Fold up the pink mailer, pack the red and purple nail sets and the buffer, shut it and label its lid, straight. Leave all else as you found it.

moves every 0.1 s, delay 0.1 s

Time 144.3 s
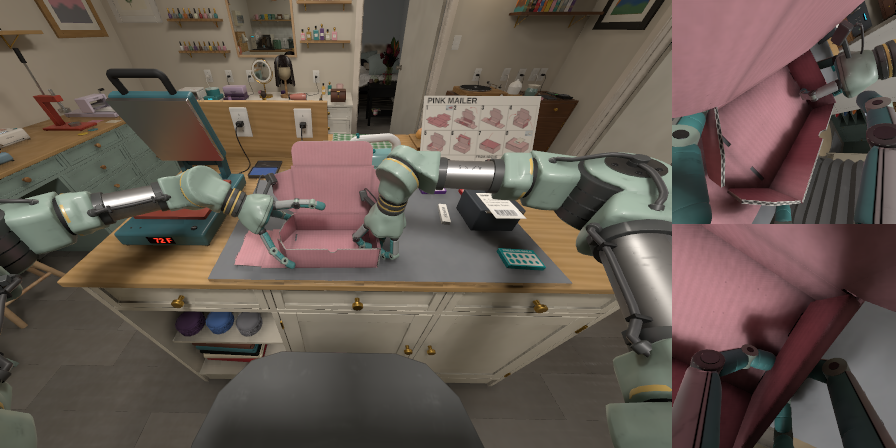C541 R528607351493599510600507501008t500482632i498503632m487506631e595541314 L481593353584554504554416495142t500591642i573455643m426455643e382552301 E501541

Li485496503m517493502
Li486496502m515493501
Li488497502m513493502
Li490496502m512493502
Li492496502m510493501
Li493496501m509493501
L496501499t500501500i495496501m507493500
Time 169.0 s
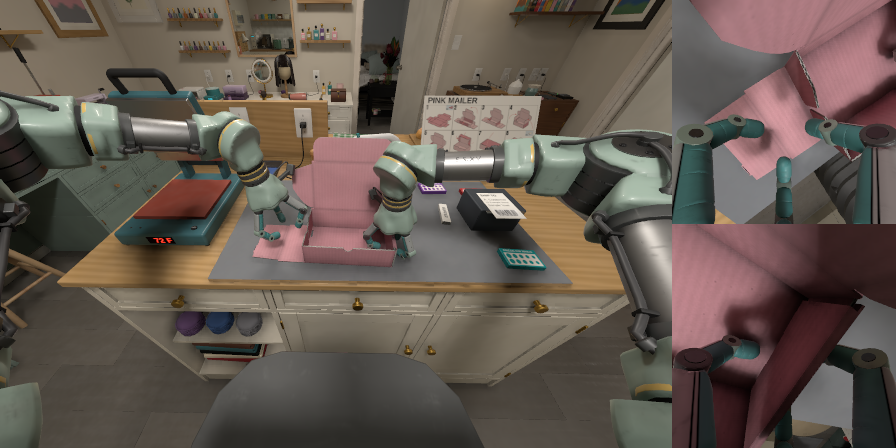C541 R538605351513599510599488492046t500461637i524513633m476513633e592534314 L468595358526597503596475491046t500531636i527484635m473484635e403521309 E501541

R492502502t500497501 L456510502496500504500t500501499i496502497m504503497
R494505501t500500501 L460515501498500503500t500496496i495503497m505503497
R497508500t500502500 L466520501499500503500i496502498m504502498
R499510500t500503500 L477524500500500503500t500496497i490506495m509505495
R500512500t500506498i495497498m505497498 L489526500500500504500t500496499i498501500m502501500
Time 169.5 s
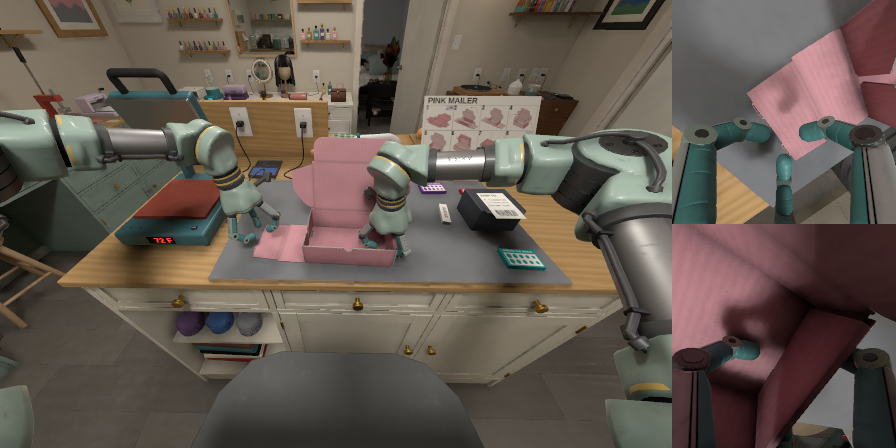C541 R536606352513599510599488492046t500464635i524514633m476514633e590534315 L451601359521598499597479492034t500526633i522488633m479488632e397524306 E501541

R501513500t500511495i490493494m511493494 L499522500t500493497i493504497m507504497
R502513499t500514494i485490491m515490491 L506516500t500488494i489507493m511507493
Rm512491492 L509509499t500500501i502499502m498499502
R500507498500499499500t500505500i494494497m505495496 L509504498i506497504
Rt500503502i500497500m500497500 L507500498i508495505
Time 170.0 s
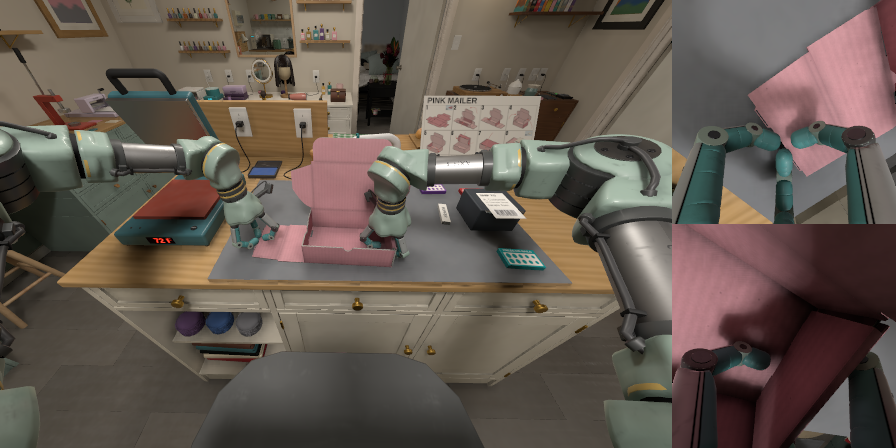C541 R536608353512599510599489491025t500476628i515512628m485511629e590536316 L451608359518598499598482492017t500519630i514492629m486492629e397528308 E501541

Rt500501503i503499502m497499502 Li505497503m495497503
Rt500498503i505500502m495500502 L502498499500500496500t500501500i505498503m495498503
Rt500497504i500497502m500497502 L502496499499500490500m494498503
Ri500497502m500497502 L502493499499500485500i505498503
Rt500496504i500497501 L502491499499500481500t500501500i505498502m494498502
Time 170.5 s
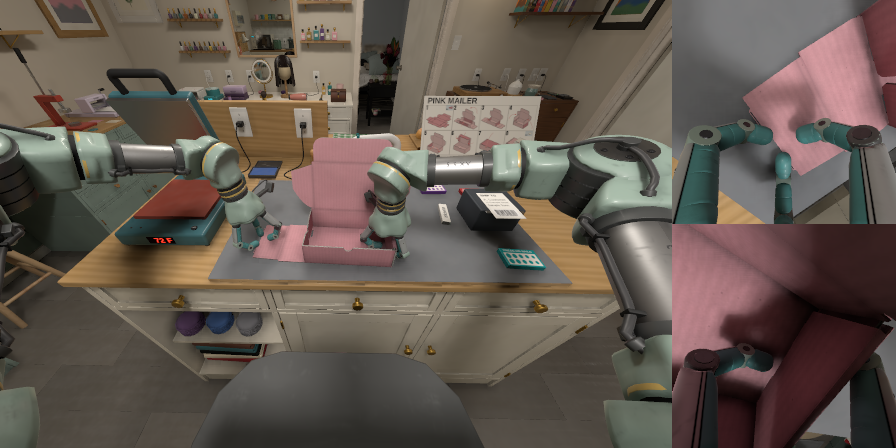C541 R536608353512599511599488492026t500479628i516513630m484513631e590536316 L452607359523597499597477492029t500523633i519489632m481488632e396529308 E501541

Ri501497501m499497501 L502489499499500479500i504498501e479518489
Rt500495504 L502487500499500478500t500503500i504498500m497499500
Rm499498500 L504486499499500477500t500503500i501500499m500500499
Ri502498500 L507486499499500477500t500504500i501499499m499499499
L511487499498500477500t500504500i502499499m498498499
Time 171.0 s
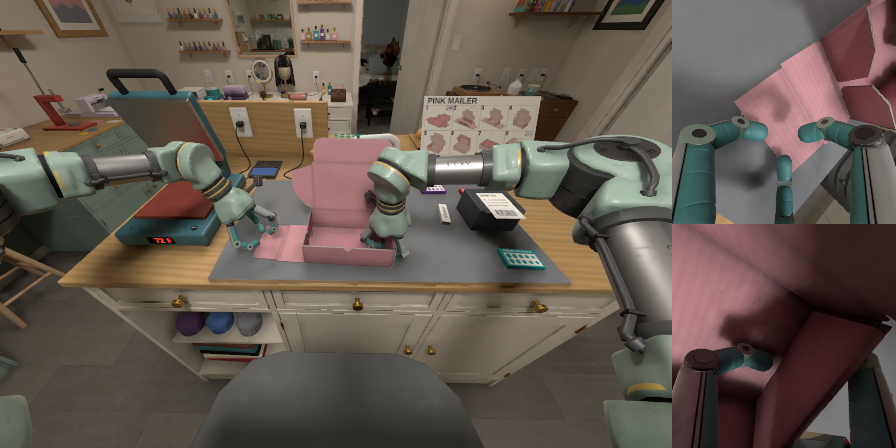C541 R536608353513599511599488492026t500478628i517512632m484512632e590536316 L455603359550586497586449493038t500526633i524486633m476487633e388536303 E501541

L514488499498500478500t500504500
Ri501498501 L516491499499500480500t500504500i503498500m497498500
Rm499498501 L516493499499500484500
L512495498500500489500
Ri501498500
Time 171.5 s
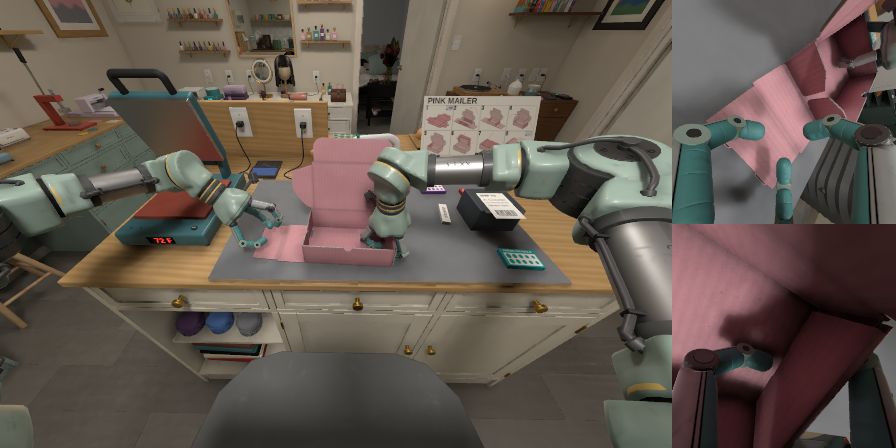C541 R536608353513599511599488492026t500478628i517512632m483512632e590536316 L461599359572569495569428494046t500531633i527484633m473484633e383545301 E501541

Rm499498500
L501499499
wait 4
L501500500
hold
hold
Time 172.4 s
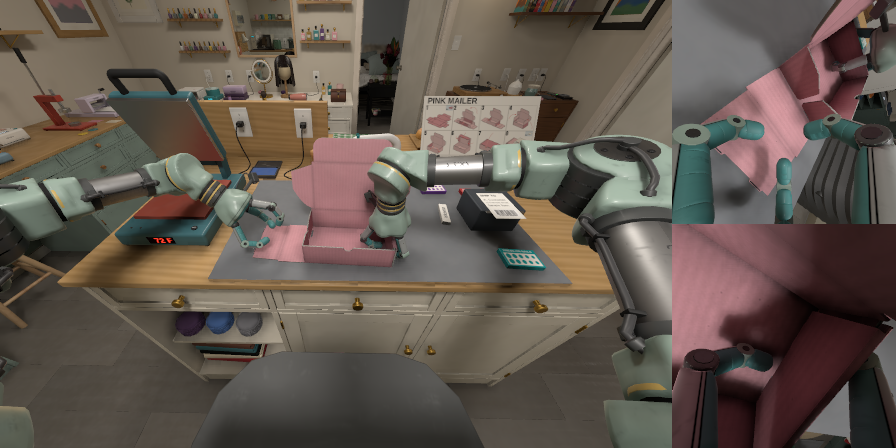C541 R536608353513599511599488492027t500478628i517512632m483512632e590536316 L462598359574567496566426494047t500531633i527484633m473484633e383547301 E501541

L501499499
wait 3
R500506498499500497500 L497499500500500506500i498501499m502501499
R500506498499500496500 L493499500500500512500t500496499i493504497m507504497
R500507498499500495500 L490500500501500518500t500499500i498501499m502501499
R500508498499500495500 L488500500501500522500t500494497i492505496m508505496
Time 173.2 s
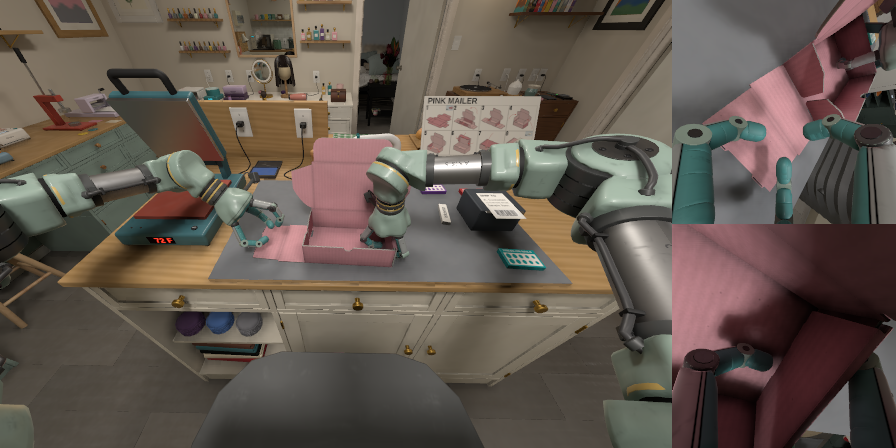C541 R536608353514598510599487491027t500478628i518512632m483512632e590536316 L461599359569572496572431494040t500530632i524486631m476486631e384545301 E501541

R500508498499500494500t500494505i506501500m493501500 L487501500502500524500t500496501i499501502m501501502
R500509498499500494500 L486501501502500525500t500495499i496502499m504502499
L486504501502500525500t500490497i489506495m510506495e521468509
Rt500494504 L486506501501500525500t500497500i498501501m502501501e523471510
R500510499499500496500m499500500 L487510501501500525500t500500501i499501501m501500501e525475511
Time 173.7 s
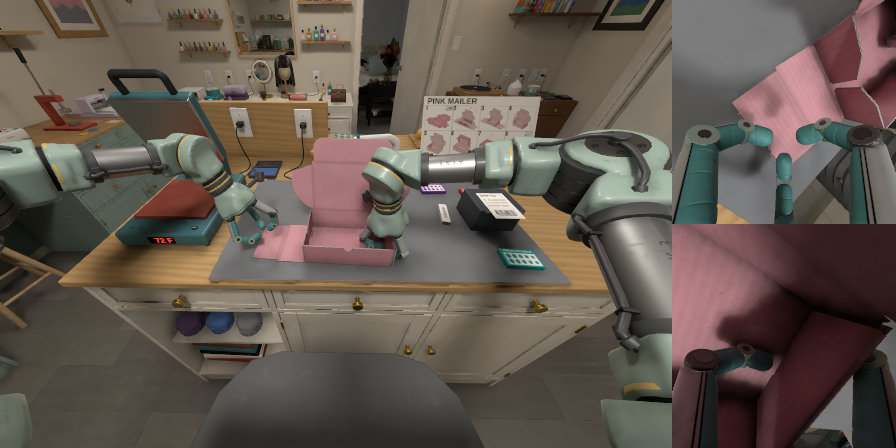C541 R536608353517598510598484491034t500479628i523514632m477514633e587535317 L454600359542591498590458492022t500521630i516491629m484491628e389534304 E501541

L488513501501500524500t500497499i496503499m504502499e525480512
L490515500501500520500t500501501i501500501m499500501
L493514500501500514500t500498500i497502500m503502500
L496513500501500509500t500502502i504497503m496498503
L499511500
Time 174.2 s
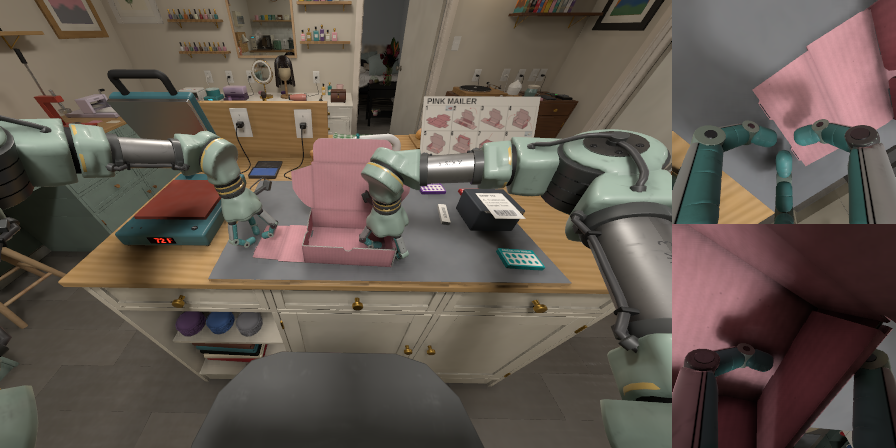C541 R535608353517598510598484491034t500479628i523514632m477514633e587535317 L449606360516599499598484492020t500520631i515492631m485491630e397526308 E501541

L502508500
L504504500500500501500
R501510498 L507501499
L508501499
L509501499i501500501m499500501
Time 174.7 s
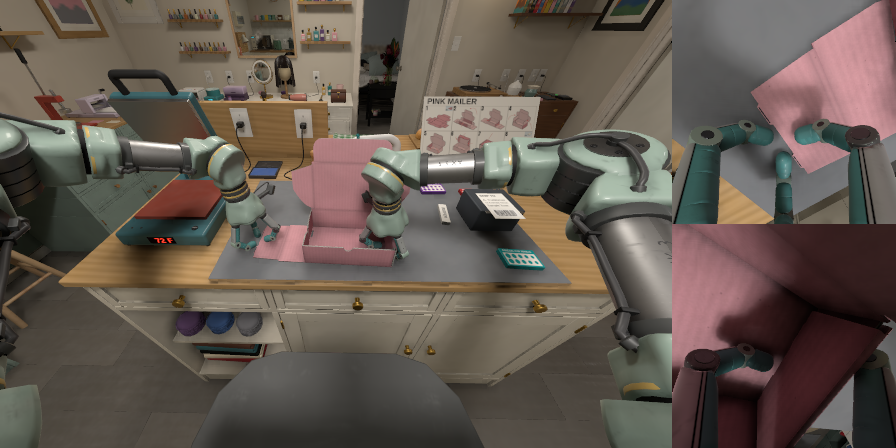C541 R536608353517598510598484491034t500479628i523514632m477514633e587535317 L450609360512599500599488492026t500521632i517489632m482489632e399526310 E501541

L508501499i502501501
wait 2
L504501499
Lm498502501
Li503503502m498503502
Li503504501
Lm498504502
hold
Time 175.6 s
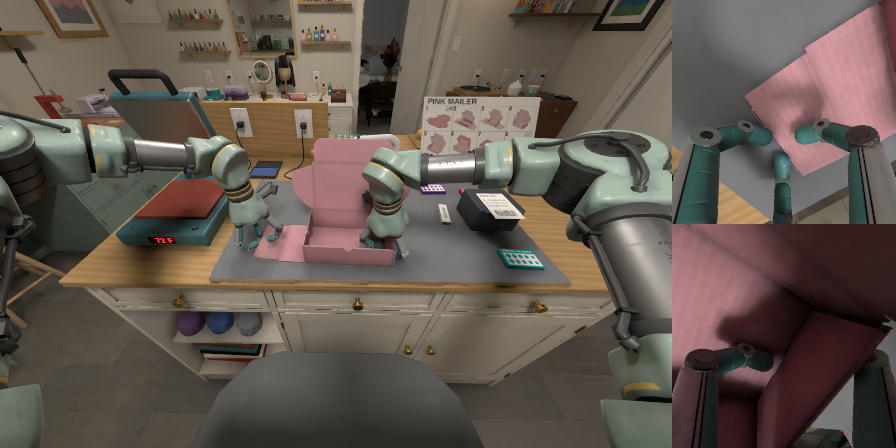C541 R536608353517598510598484491034t500479628i523514632m477514633e587535317 L452608360512599500599488492027t500521632i518488632m483488632e401526310 E501541

L504501499500500498500i503505501
L506501500500500497500m497505501
L507500499500500495500
L507500499500501494500i504506501
L508500499499501493500m497506502
L508500499499501493500m496507501
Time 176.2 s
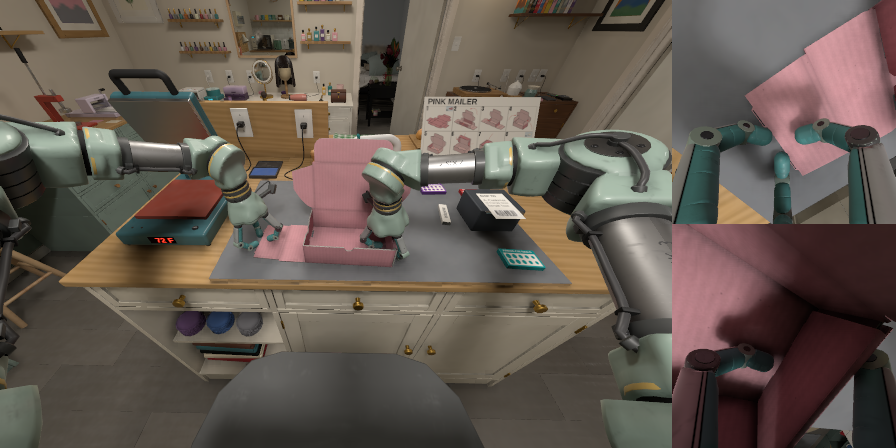C541 R536608353517598510598484491034t500479628i523514632m477514633e588535317 L452608360516599500598484493027t500521632i518487633m482487633e400527310 E501541

L507499499499500492500i504507500
L507498499500500491500i504508500m496508501
L507496499500501490500t500502500i507507500m493507501
L508494499499501488500
L508492499499501486500t500503501i508507500m491507501
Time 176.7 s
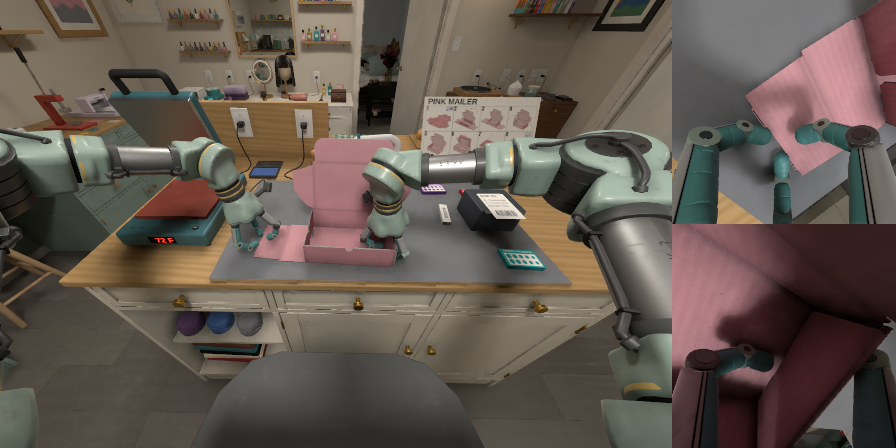C541 R536608353517598510598484491034t500480628i523514632m477514633e588535317 L452607360527596499596474493030t500522632i520487633m481487633e396530308 E501541

L509489498499500482500t500502500i506508499m493508500
L511486498499500479500t500504500i508507499m490507499
L513485498499501476500i509507499
L513487498499501479500m489508500
L511492498499501486500i506504501m490509501
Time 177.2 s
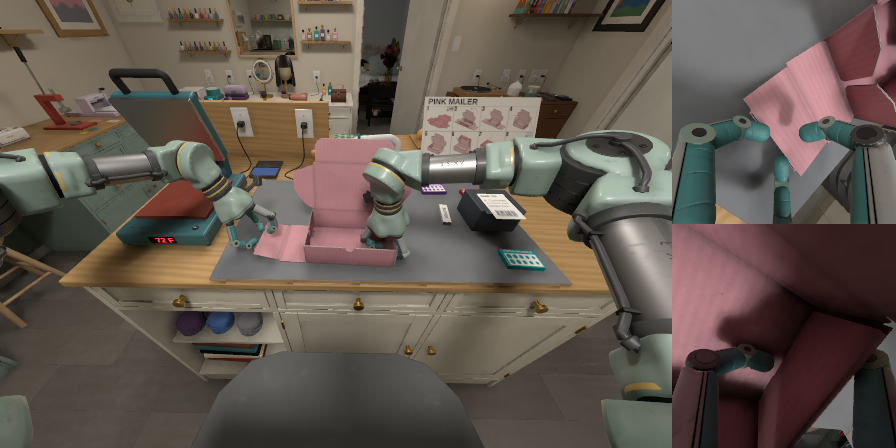C541 R536608353517598510598484491034t500480628i523515632m477515633e589535317 L454603360550587498587450493039t500527632i526491632m477483631e389536304 E501541

L510496497499500492500i499497501
Li495495501m492512503
Li495495500
Li497498500m493513503
L508501496499498498500i497497500m493514503
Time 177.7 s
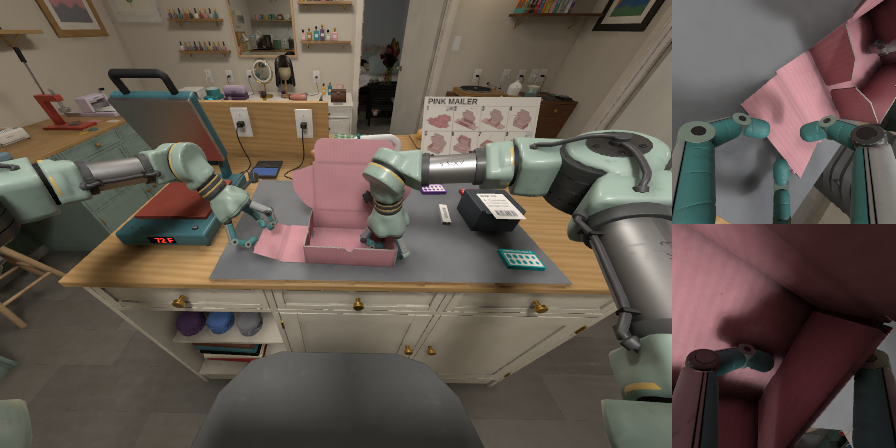C541 R536608353517598510598484491034t500480628i523515632m477515633e588535317 L455601360557582497582443492041t500528632i526490632m475482631e386540302 E501541

L506499496503494497500i497496500m494515503
L505497496508490495500m494516503
L504494496510486493500i498495501m494517503
L505492497511484492500i500498501m493516503
L506492498508483491500i501500500e480504477
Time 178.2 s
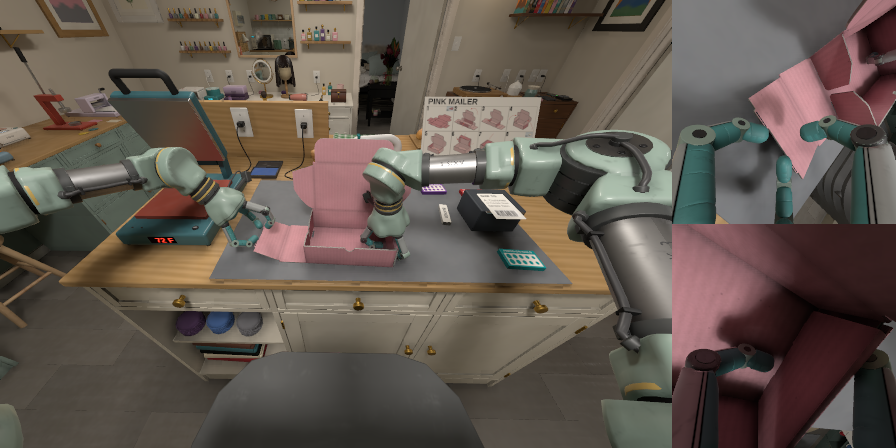C541 R536608353517598510598484491034t500480628i523515632m477515633e588535317 L454599360560580509580440495037t500528632i522485632m477488631e381541298 E501541

L507493498505483491500i501501500m491510504
L507496499499484492500m491505505
L506497500495486492500m490499507
L505499501491488493500m490495508
L506499501488490494500m490492508
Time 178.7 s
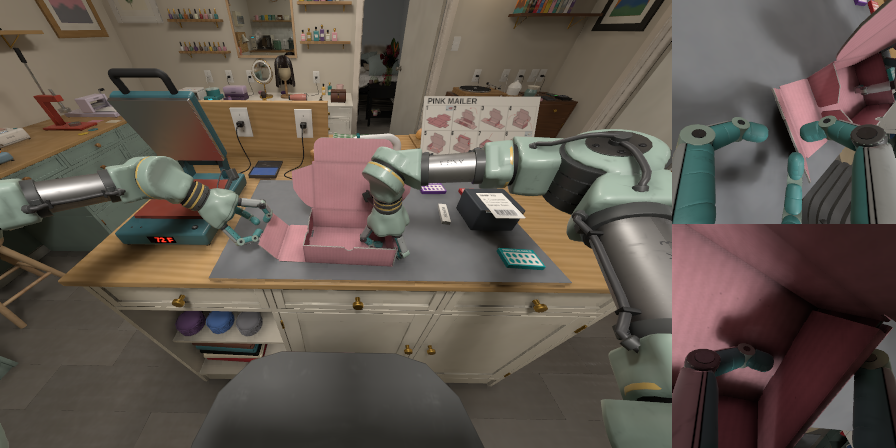C541 R536608353517598510598484491035t500479628i524514632m477515633e588535317 L454596360565573523573432510036t500527632i523486633m476501630e375541291 E501541

L507500501486495495500m491490507
L509500501485501495500m491489506
L509501501486507495500m491489506
L510501500486511495500m491489505
L510501499486513495500m492490505
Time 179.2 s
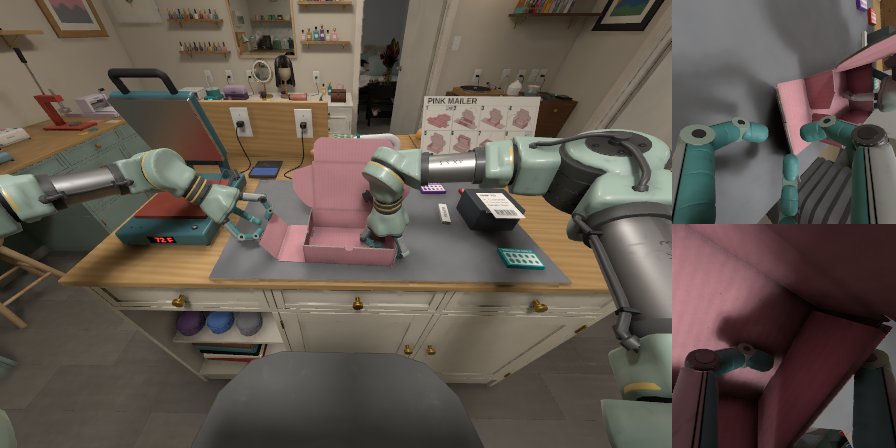C541 R536608353517598510598484491035t500479628i524514632m477515633e588535317 L455595361569571510568431524038t500527632i523486633m474493633e378542295 E501541

L510501499486513495500m492491505
L509502498487513494500
L508502498489512494500m492493504
hold
Lm492494504
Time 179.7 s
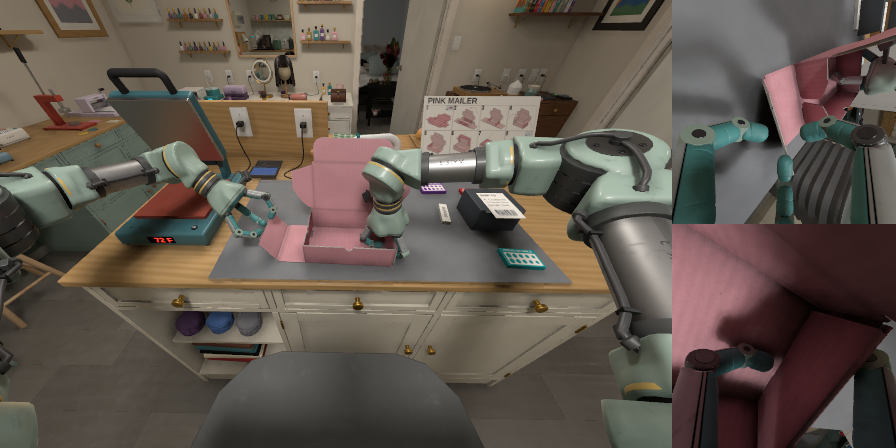C541 R536607353517598510598484491035t500479628i524514632m477515633e588535317 L457595360574566485567430524039t500528632i523486633m476487633e386545304 E501541

hold
hold
Lm492495503
Lm492496503
L504501498498503501500
L504502497495508503500
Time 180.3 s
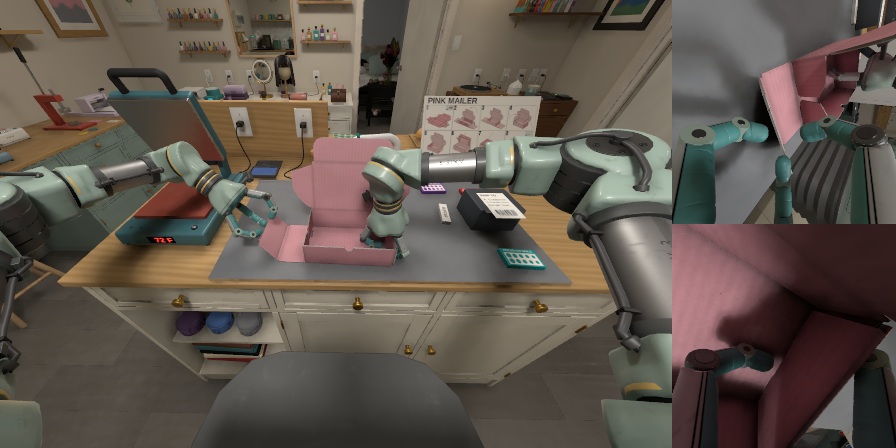C541 R536607353517598510598484491035t500479628i524514632m477515633e588535317 L458595360574565483567430524039t500528632i523486633m476485633e388545305 E501541

L505502497494513505500
L506501498495516506500m494498503
L505501497500518505500
L503501497505520503500m495499503
L500502496509519502500m495500503
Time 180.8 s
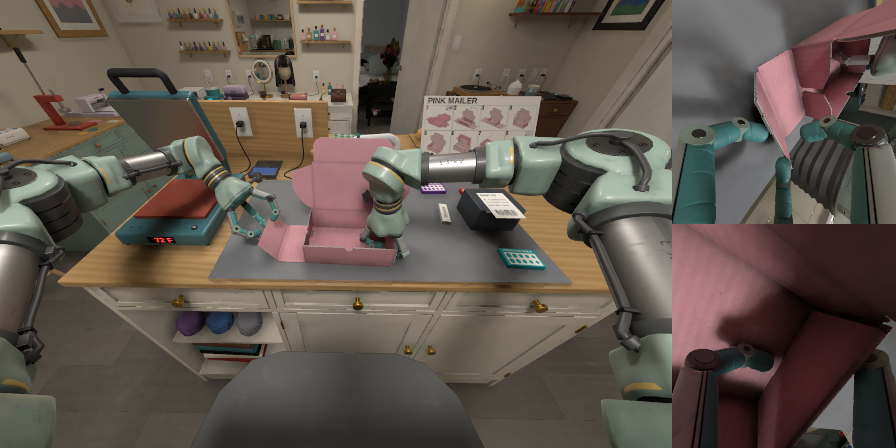C541 R536607353517598510598484491035t500479628i524514632m477515633e587535317 L458595359566568467575435516040t500528632i523486633m474484633e397544312 E501541

L499503496511517501500m496500503
L500504497512511500500
L503505497513502498500i500502500m498499502e485498490
L504505499513493496500m500499502
L506506499512487493500m501498502
